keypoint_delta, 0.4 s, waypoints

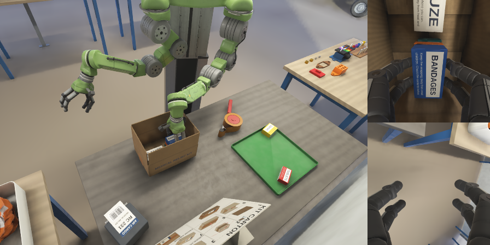R -471 710 719, -42 82 -39, -59 -57 -56, 86, tips 19 -51 147, 18 51 147, -18 51 146, -18 -51 147. L 13 827 646, 0 100 1, -50 0 87, 46, tips 18 31 146, 18 -31 147, -18 -31 147, -18 31 147. Base. Camera 910, 5 73 68, 100 -7 0

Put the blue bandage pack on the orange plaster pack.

R500500500497497497503502502t500500500i500500500m500500500r500500500 L500500501494500508506499487t500506500i500494500m500494500r500506500 B500500500
